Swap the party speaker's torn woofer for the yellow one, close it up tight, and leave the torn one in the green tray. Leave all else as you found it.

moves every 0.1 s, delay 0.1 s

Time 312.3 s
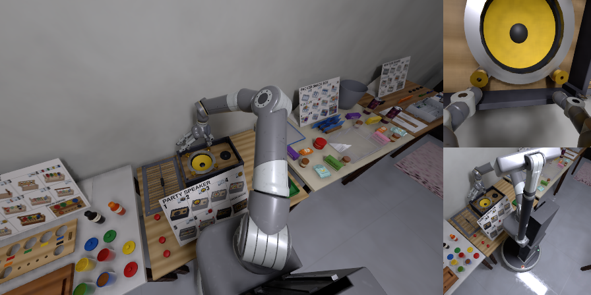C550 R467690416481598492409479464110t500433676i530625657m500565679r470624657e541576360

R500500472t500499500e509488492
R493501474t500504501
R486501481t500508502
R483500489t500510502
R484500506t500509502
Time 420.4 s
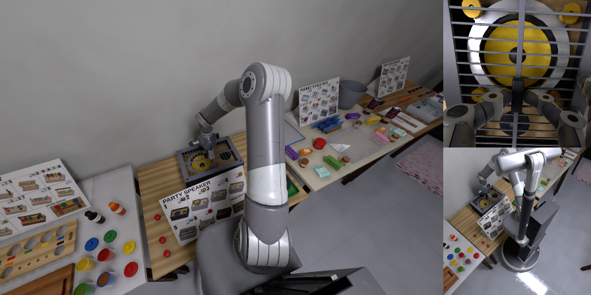C550 R482689398500600500463500593015t500480675i530596676m500519678r470595676e527550344

R498485499t500486500i500514492m500513500r500514493
R494472497i500517491m500511500r500520489
R481470490500498500500t500490500i500516490r500522486
R468476483499497500500t500496501i500515489r500515489
R459483478499497500500i500512491r500510492
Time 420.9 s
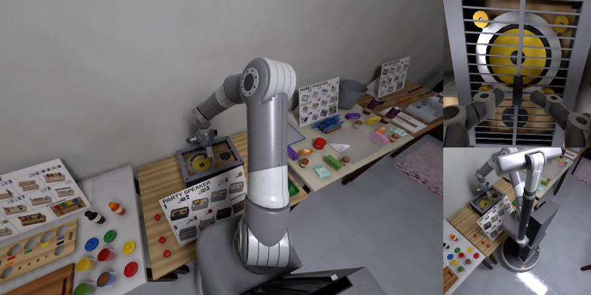C550 R478680396500600501462499593039t500468675i530612667m500531678r470613666e526546339

R457488475500497500500i500509493r500506495e483495493
R457490472500497500500
R459490470500496500500i500502498r500502498
R460490468500496500500i500501499
R461490467500497500500
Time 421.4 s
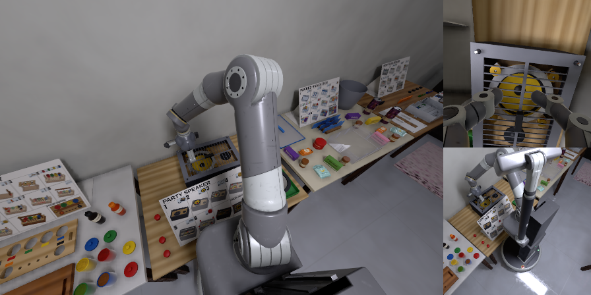C550 R456673382500600500456500590042t500467676i530624658m500531678r470624658e516542333

R464491466499497500500
R465491464499496500500
R466490462500496501500
R468491460500496501500e488497489
R470493458500496500500e488498491
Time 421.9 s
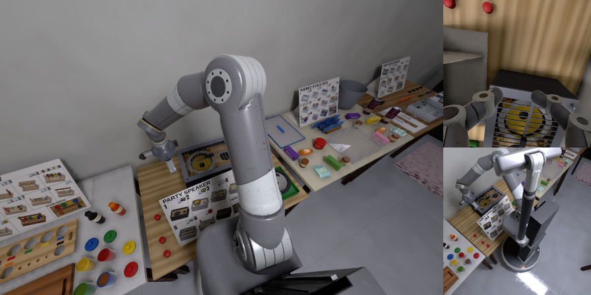C550 R435667363500600500450500587042t500467676i530624657m500531678r470624657e507539327

R472494458500496500500e486498490
R473498456499497500500e484498489
R476503455499497500500e483500491
R478510456500496500500
R481518458500497501500
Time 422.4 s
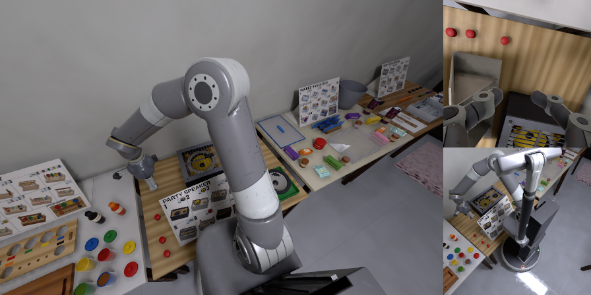C550 R420665339500600500445500583042t500467676i530624657m500531678r470624657e498539322

R485529463499498501500
R489538471499498500500
R493545482500498500500
R497549491
R499550497
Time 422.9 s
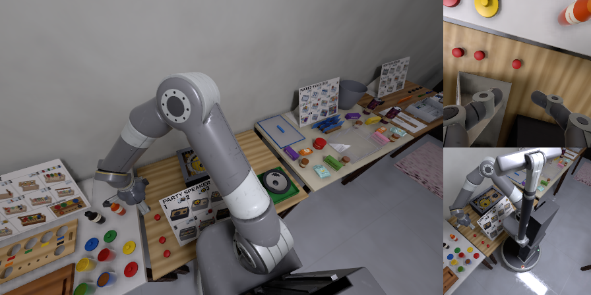C550 R412683321501600500441501581042t500467676i530624657m500531678r470624657e484546322

R500551500e476528512
R501550501e477529511
R501547500
R500540500
R500531501
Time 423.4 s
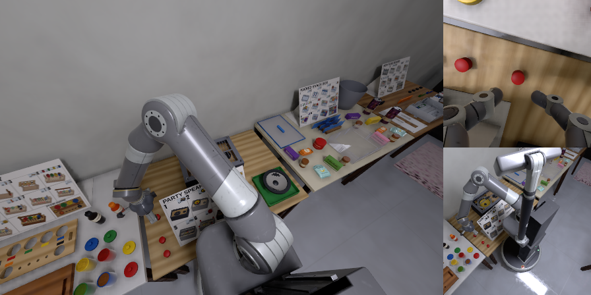C550 R412711320501600500441501581042t500467676i530624657m500531678r470624657e469562327

R500517501
R500505501
hold
hold
hold
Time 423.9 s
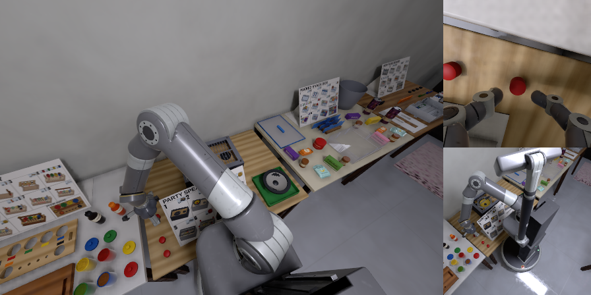C550 R412719321500600500441500581042t500467676i530624657m500531678r470624657e465567328

hold
R500508501
R499517501
R499518501
R500513500
R500508500
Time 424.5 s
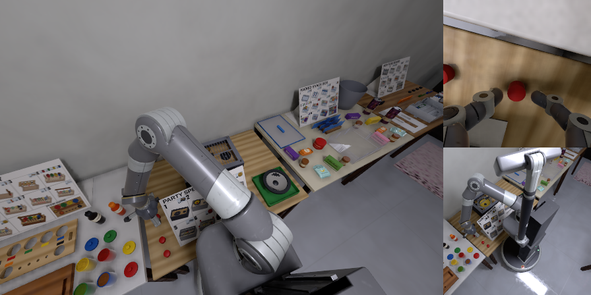C550 R412725321500600500441500581042t500467676i530624657m500531678r470624657e462571328

R500505500
hold
hold
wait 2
Rt500505500m500496500
hold
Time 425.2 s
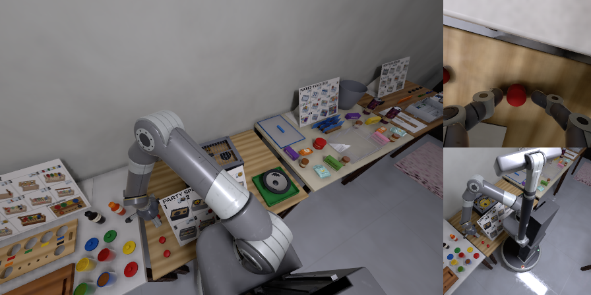C550 R411727321500600500441500581042t500467676i530624657m500531678r470624657e461573328

Rt500505500m500496500
Rt500505500m500496500
Rt500505500m500496500
Rt500505500m500496500
Rt500505500m500496500
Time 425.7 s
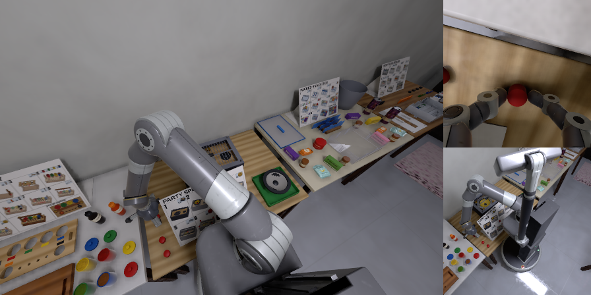C550 R411727321500600500441500581029t500474676i530624657m500526678r470624657e461573328

Rt500502499m500496499r500499501
Rt500505498i500495504m500491497r500495505
Rt500509497i500493506m500485495r500493506
Rt500509497i500492506r500493506
Rt500510496i500492506m500486495r500492506
Ri500492506r500492506
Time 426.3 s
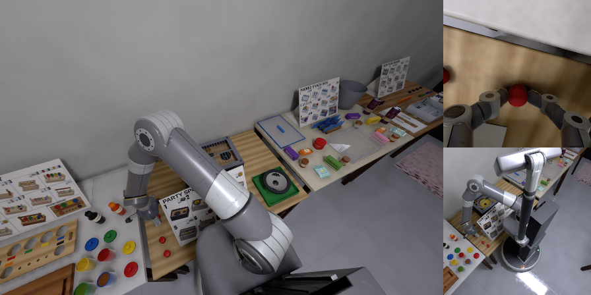C550 R411727321500600500441500581025t500476676i530618662m500523678r470618662e461573328

R500498500t500510497i500492505r500492506
R500496500i500492505m500486495r500492505
R500494500i500492505r500493505
R500490502i500492505r500495503
R499480509500498500500i500492505r500496502
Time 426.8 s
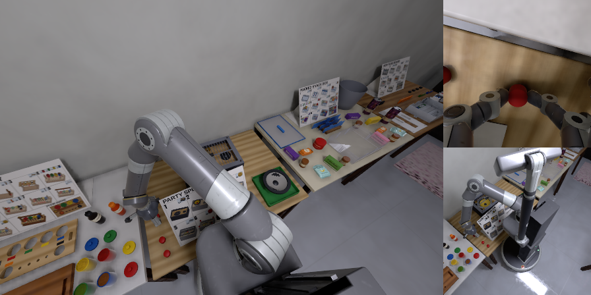C550 R411726321500600500441500581024t500476676i530606670m500523677r470607671e461572328

R497470518500495500500i500493503r500500499
R496470532500493500500r500498501e526490520
R495474544500491500500i500497501r500496502e527498525
R497478550499489500500e525501524
R499479550499488500500e523501521
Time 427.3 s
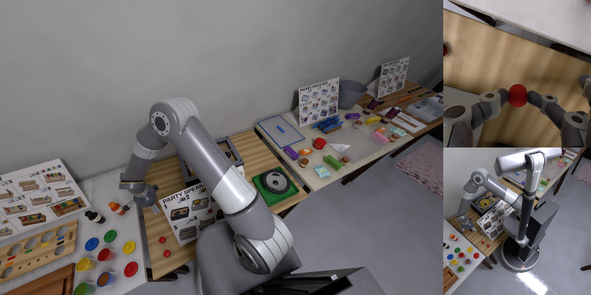C550 R410712334500600501433499574024t500476676i530596675m500523677r470602673e472566335

R502479550500488500500i500498501r500497501e522502518
R505479550500488500500e521502516
R507478549500488500500r500497501e521501515
R509478549500489500500r500497501e520501514
R512479548500489500500e520501512
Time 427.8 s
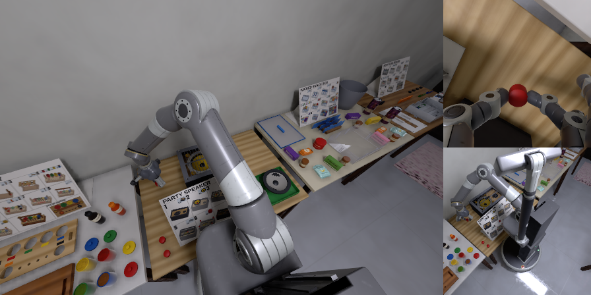C550 R411700362499600500417500556024t500476676i530594676m500523677r470597675e485567345

R515479547501488500500e520501511
R518478546501488500500
R520478546500488499500
R522478545500488499500
R524479543500489500500
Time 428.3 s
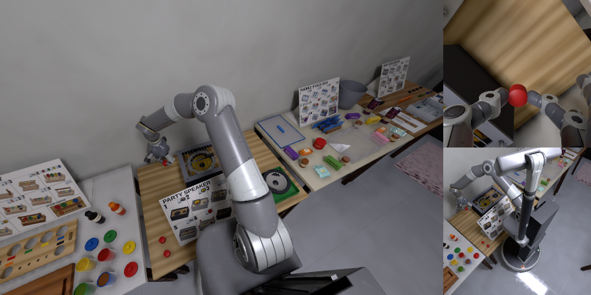C550 R420688388500600499407500536024t500476676i530594676m500523677r470595676e496568351

R526479540501489500500
R527482537501490500500
R522494529500492500500
R516506521500495499500
R508508511500497499500
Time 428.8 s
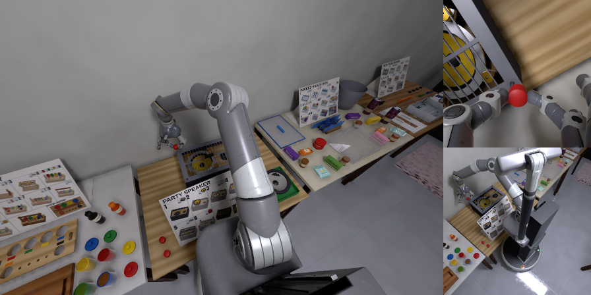C550 R434679408499600500402499517024t500476676i530594676m500523677r470595676e505568354

R502503503
R500499499501500500500
hold
hold
hold
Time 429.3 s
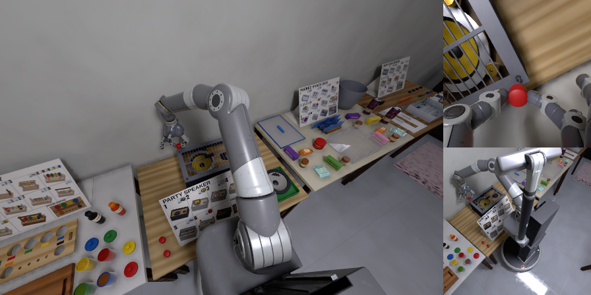C550 R436681411500600500401500515024t500476676i530594676m500523677r470595676e506570355

R500500500
R500501498500500499500
R499504495500500498500
R498506492499500497500
R498507491
R500507494e502502502
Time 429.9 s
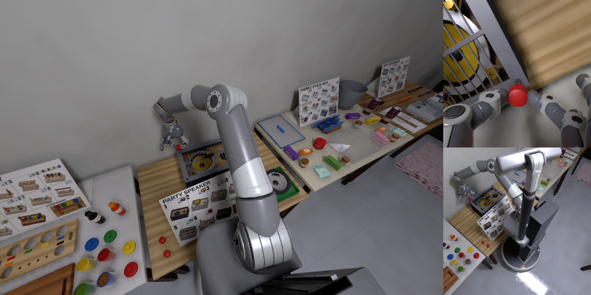C550 R436683409502600499401503515024t500476676i530594676m500523677r470595676e504570355

R501506497
R500506500
R499507500
R500507500
R501505500
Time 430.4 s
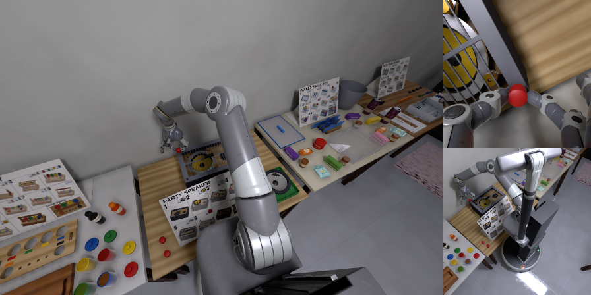C550 R435687407503600499401503515024t500476676i530594676m500523677r470595676e504572356

R500503500
hold
hold
hold
hold
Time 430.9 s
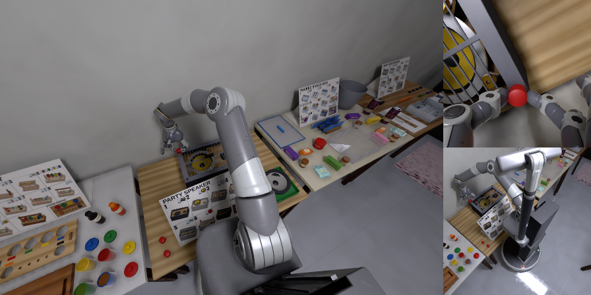C550 R435688407503600499401503515024t500476676i530594676m500523677r470595676e504573357

hold
R500499499
hold
hold
hold
Rt500505498m500493498
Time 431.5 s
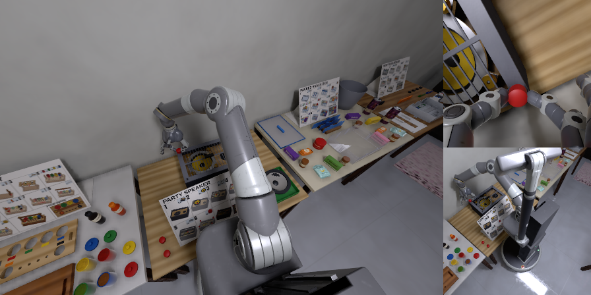C550 R435688407503600499401503515024t500476676i530594676m500523677r470595676e504573356

Rt500499500m500499500
Rt500498500m500501500
Rt500497500m500502500
R500500500t500497500m500504500
Rt500492500i500509496m500507500r500509496
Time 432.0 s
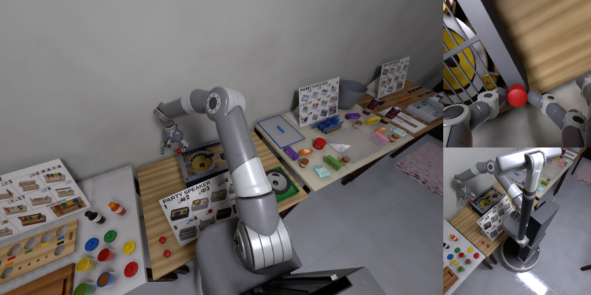C550 R435688407503600499401503515029t500473676i530594676m500526678r470595676e504573356

Rt500494500i500519490m500505500r500517491
R500500500i500519489r500517490
Rt500498500i500515490r500516489
Ri500512491r500514490
Ri500510492r500511492
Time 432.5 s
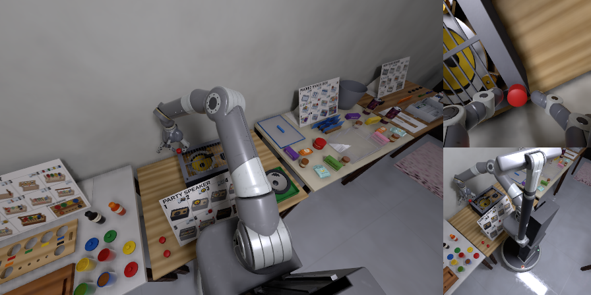C550 R435688407503600499401503515041t500467676i530616664m500531678r470616664e504573356

Rr500506495
Ri500503497
Rr500501498
R500497500i500501498r500503497
R500492500i500504496r500505496
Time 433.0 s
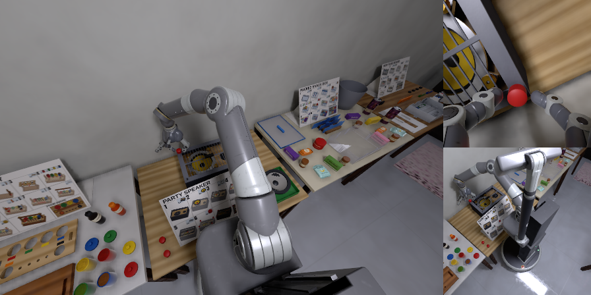C550 R435688407503600499401503515041t500466676i530622660m500531678r470621660e504573356

R502487500500500501500r500503497
R506486500501500503500i500505496r500503497
R511488499i500505496r500501499
R517492498500500501500i500503497
R516499498
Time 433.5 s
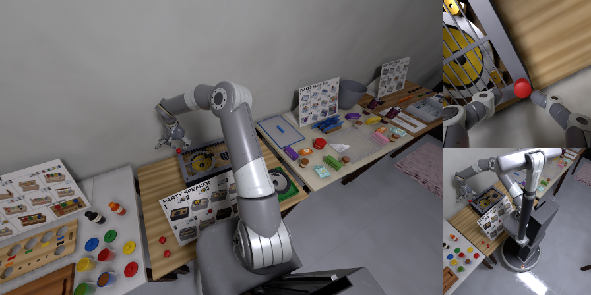C550 R438682407500600500401500515041t500466676i530625657m500531678r470625657e508568355

R510503499
R505506499
R502507499
R501508500
R501509500m500501501
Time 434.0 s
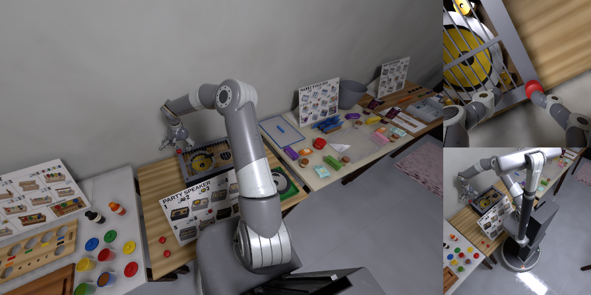C550 R442684406500600500401500515041t500466676i530622659m500531677r470625657e511566354

R501510500
hold
Rm500504503
Rm500504503
hold
Rm500505504
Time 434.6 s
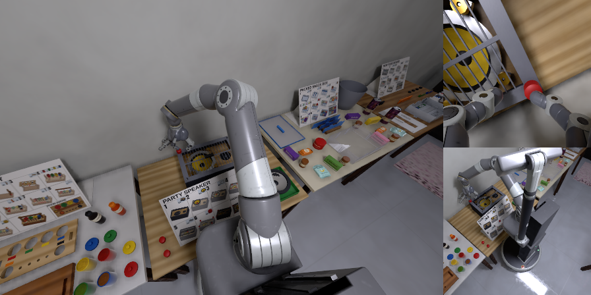C550 R442684407498600500401498515040t500466676i530622659m500529676r470625657e512566355

hold
R502505499m500506504
R502498500m500507504
R496492495499502498500
R486486487500504499500
R477487476500507499500m500498499
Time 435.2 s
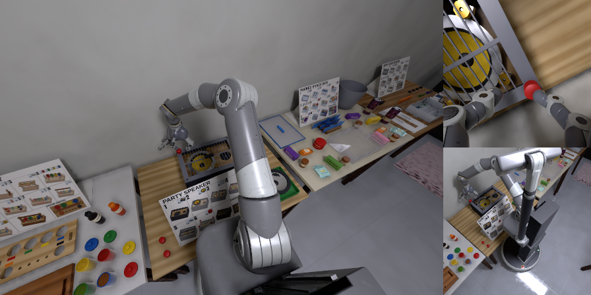C550 R441681405499600500401499517046t500466676i530622659m500535681r470625657e511565353

R470496466500510499500m500496498e483495491
R466504461500511500500m500497498
R467506459500512500500
R470505457500512500500
R473506454500512500500m500500499
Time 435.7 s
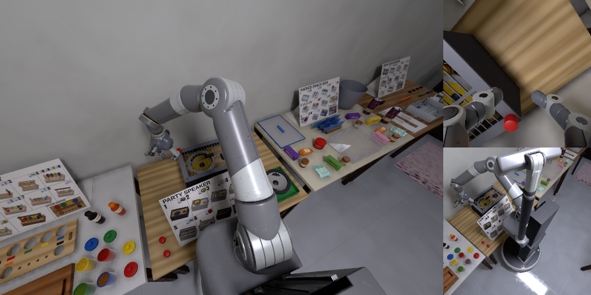C550 R424681385500600500407500536042t500466676i530622659m500532679r470625657e502561348

R476506453500513500500
R479505452500514500500
R483505450500513501500
R487505448499513501500
R492505448499514500500e488491484
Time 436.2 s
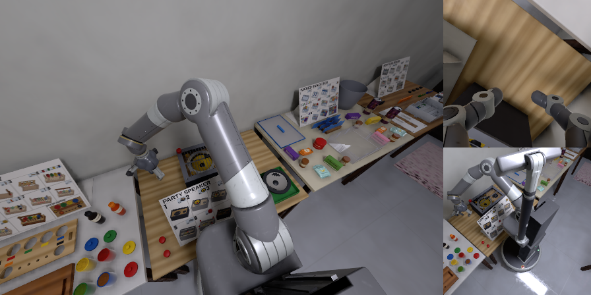C550 R412684359500600500419500558042t500466676i530622659m500532678r470625657e490557339

R495506448500514500500e489490483
R499506448500514500500
R504506447499513500500
R508507448499513500500
R511509449500513500500
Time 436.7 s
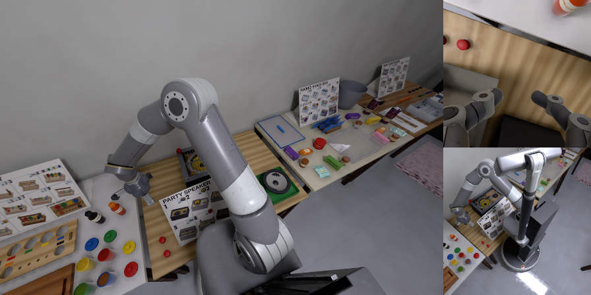C550 R411687330500600500437500578042t500466676i530622659m500532678r470625657e484551329

R513512450500512500500
R515517453500511500500
R517523457499511500500e485500484
R517529461499510500500e481505485
R515535467500507500500e474511484
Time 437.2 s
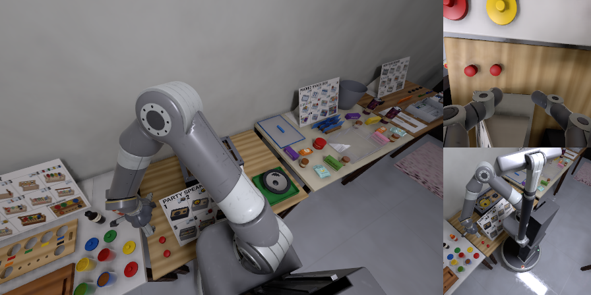C550 R419697304500600500456500590042t500466676i530622659m500532678r470625657e476547316

R513541474500505500500e469517483
R509541484500504501500e470520485
R505536492e474521488
R502524496500501500500e482515492
R501510499e492506495
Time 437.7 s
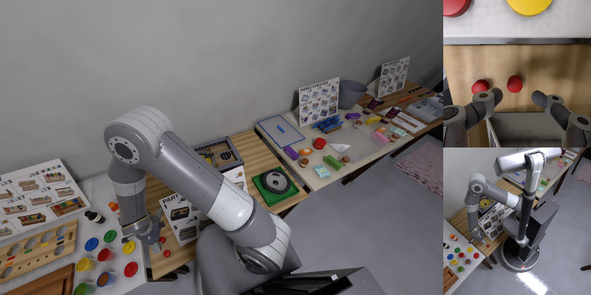C550 R424718294500600500464500593042t500466676i530622659m500532678r470625657e461557308

hold
hold
hold
R501509499
R502518499500500501500
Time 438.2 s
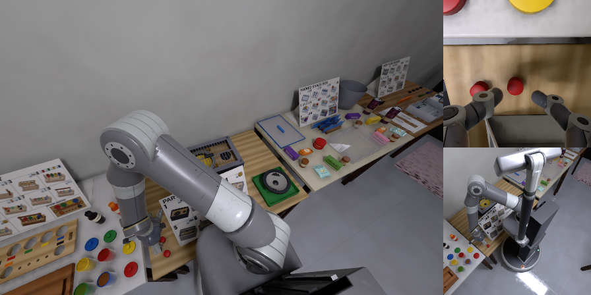C550 R424719294500600500464500593042t500466676i530622659m500532678r470625657e459558307

R501518499
R501514500
R501509500
R500505500
hold
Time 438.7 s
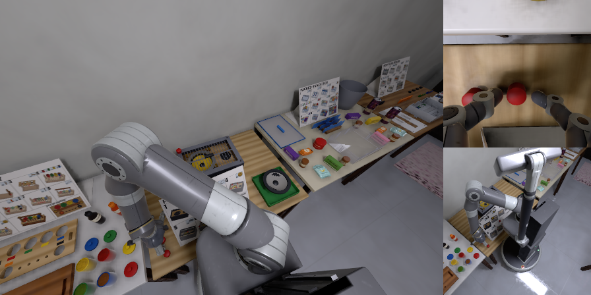C550 R425727293500600500464500593042t500466676i530622659m500532678r470625657e453564304

R500500500
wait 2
Rt500505500i500503498m500496500
hold
Rt500505500m500496500
Rt500505500m500496500
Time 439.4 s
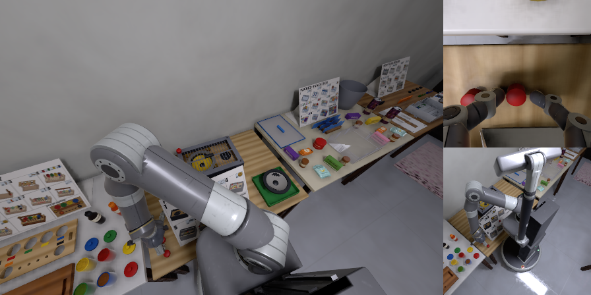C550 R425728293499600500464500593035t500470676i530624658m500529678r470625657e453564304

Rt500505500m500496500
Rt500505500m500496500
Rt500505500m500496500
Rt500502499i500500501m500497499r500499501
Rt500505498i500495504m500491497r500495504
Rt500508497i500493506m500486495r500493506
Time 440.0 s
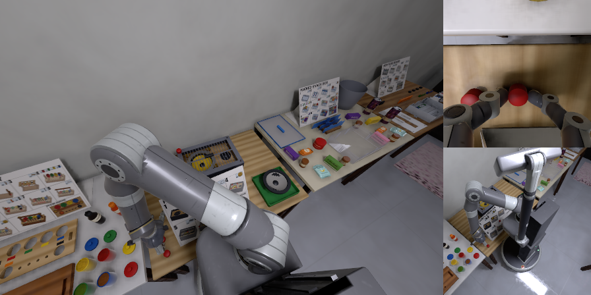C550 R425728293499600500464500593027t500475676i530625657m500525678r470625657e453564303

Rt500509497i500490509m500486495r500493506
Rt500510497i500493505m500486496r500492506
Ri500495504r500492506
R500498500i500494504r500492506
R500496500t500509497i500493504r500492505
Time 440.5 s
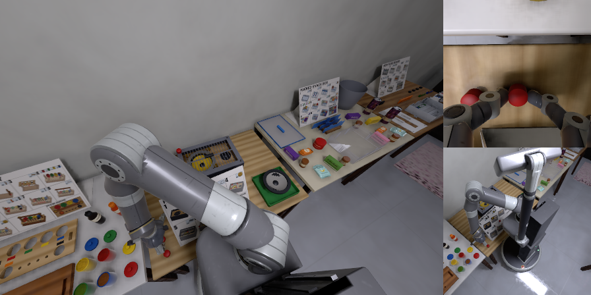C550 R425728293499600500464500593025t500476676i530612668m500524678r470614666e453564304

R500494500i500495503m500485495r500492505
R500490500i500495503r500493504
R501476500i500495503r500493504
R501462500500500499500
R501452501
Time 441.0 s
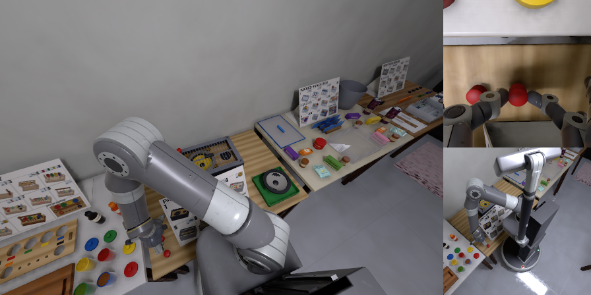C550 R425724293499600500464500593025t500476676i530604672m500524678r470604672e457559305

R501448500r500497501
R500446500e541469508
R500445500i500499500r500497501
R500445501r500497501
R500446500
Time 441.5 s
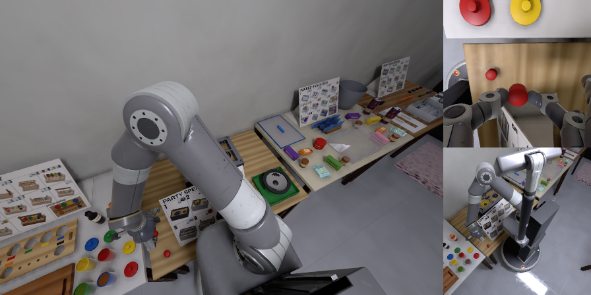C550 R425693293499600501464499593025t500476676i530600674m500524678r470597675e478542307

R501446502i500497501
R504447507
R509451516i500496501
R514457524
R521466533
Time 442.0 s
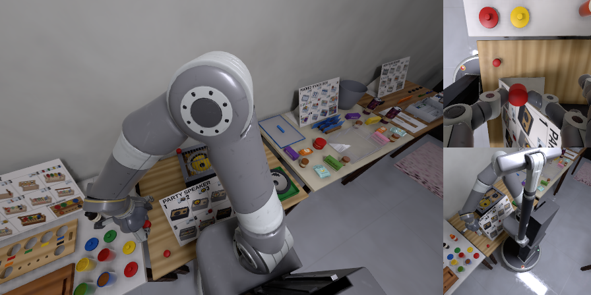C550 R427664297499600501464499593025t500476676i530596676m500524678r470595676e500528299

R526476539
R529485543
R531492544
R533498544
R534502543
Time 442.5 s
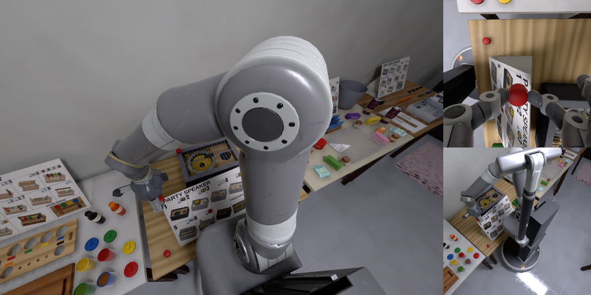C550 R441652318499600500464500593025t500476676i530595676m500524678r470595676e515523289

R535504542
R536505541
R537506540
R538507538
R539507537
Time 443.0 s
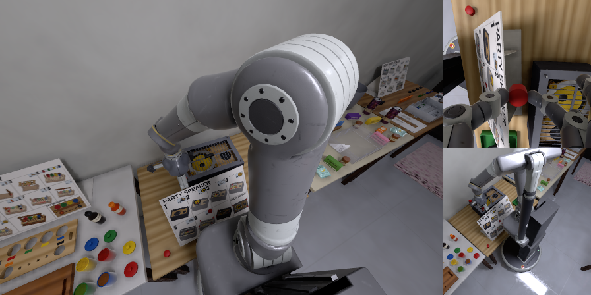C550 R461654340499600499464500593025t500476676i530595676m500524678r470595676e519523291

R539506536
R540506536e511503515
R541507535
R542507534
R542506533501499499500
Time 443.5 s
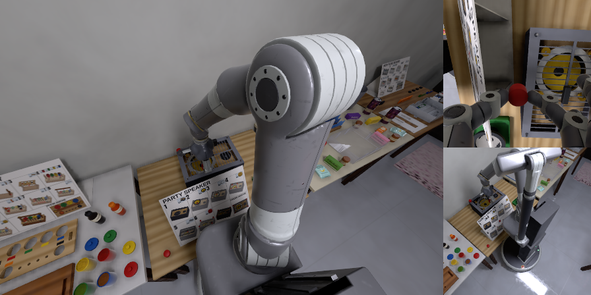C550 R483658360500600499464500593025t500476676i530595676m500524678r470595676e524524298

R544506531
R545506530
R545506529
R545507528
R546510527
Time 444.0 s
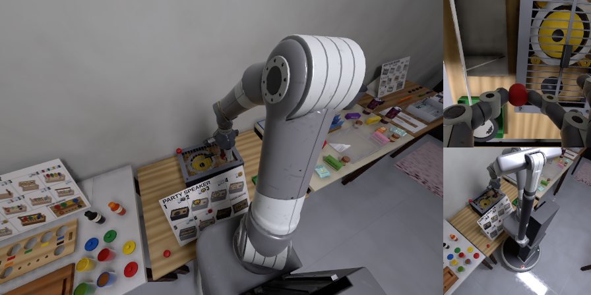C550 R507662377500600500463500593025t500476676i530595676m500524678r470595676e531527307

R545515525
R540524521
R532531517
R521533511
R510530505
